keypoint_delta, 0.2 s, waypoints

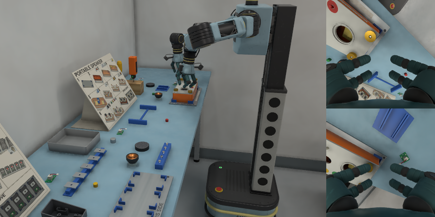R 97 500 1760, 7 100 1, -32 2 95, 34, tips 19 -25 110, 19 25 110, -19 25 110, -19 -25 109. L 112 489 1456, -12 99 -2, 41 3 -91, 35, tips 19 25 109, 19 -26 110, -19 -25 110, -19 25 110. Base. Camera 597, 0 39 92, 100 1 0

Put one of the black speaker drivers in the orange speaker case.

R473510524496501500473500499t500500500i500500500m500501500r500500500 L470506434520502516492500484t500501500i500500500m500500500r500500500 B500500500
